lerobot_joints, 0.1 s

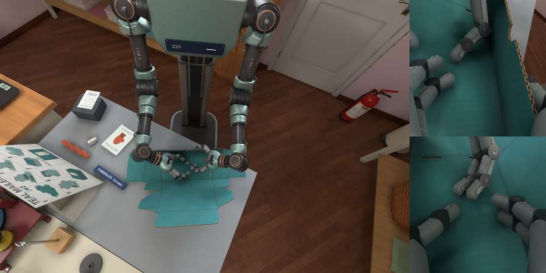R joints 13 -4 70 52 -81 -11, 499 -7 21, 8 82 -57, 99 0 14, 42, tips 0 -31 144, 12 24 145, -12 32 146. L joints 17 -3 68 51 -101 15, 445 31 38, -25 -79 -56, -92 1 39, 75, tips 0 49 145, 12 -49 147, -12 -36 146. Torso joints 771. Base. Camera 754 34 914, -44 4 -90, -4 100 7
{"right_j1.pos": 13.4, "right_j2.pos": -4.3, "right_j3.pos": 70.1, "right_j4.pos": 51.9, "right_j5.pos": -80.8, "right_j6.pos": -10.9, "right_grip.pos": 33, "right_thumb_x.pos": 0.0, "right_thumb_y.pos": -31.1, "right_thumb_z.pos": 144.1, "right_index_x.pos": 11.5, "right_index_y.pos": 24.2, "right_index_z.pos": 144.9, "right_middle_x.pos": -11.5, "right_middle_y.pos": 32.1, "right_middle_z.pos": 145.7, "left_j1.pos": 17.2, "left_j2.pos": -3.1, "left_j3.pos": 68.3, "left_j4.pos": 50.8, "left_j5.pos": -100.8, "left_j6.pos": 15.2, "left_grip.pos": 60, "left_thumb_x.pos": 0.0, "left_thumb_y.pos": 49.3, "left_thumb_z.pos": 145.5, "left_index_x.pos": 11.5, "left_index_y.pos": -49.3, "left_index_z.pos": 146.6, "left_middle_x.pos": -11.5, "left_middle_y.pos": -36.3, "left_middle_z.pos": 146.3, "t1.pos": 771.2, "forward.pos": 0.0, "left.pos": 0.0, "turn_left.pos": 0.0}

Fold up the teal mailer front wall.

{"right_j1.pos": 12.7, "right_j2.pos": -4.4, "right_j3.pos": 68.6, "right_j4.pos": 51.0, "right_j5.pos": -78.6, "right_j6.pos": -12.7, "right_grip.pos": 11, "right_thumb_x.pos": 0.0, "right_thumb_y.pos": -21.5, "right_thumb_z.pos": 141.2, "right_index_x.pos": 11.5, "right_index_y.pos": 22.5, "right_index_z.pos": 143.8, "right_middle_x.pos": -11.5, "right_middle_y.pos": 22.5, "right_middle_z.pos": 143.7, "left_j1.pos": 18.0, "left_j2.pos": -2.9, "left_j3.pos": 65.1, "left_j4.pos": 50.5, "left_j5.pos": -100.1, "left_j6.pos": 14.6, "left_grip.pos": 74, "left_thumb_x.pos": 0.0, "left_thumb_y.pos": 47.6, "left_thumb_z.pos": 145.5, "left_index_x.pos": 11.5, "left_index_y.pos": -49.1, "left_index_z.pos": 146.6, "left_middle_x.pos": -11.5, "left_middle_y.pos": -75.9, "left_middle_z.pos": 141.8, "t1.pos": 769.2, "forward.pos": -0.7, "left.pos": -1.8, "turn_left.pos": 0.1}
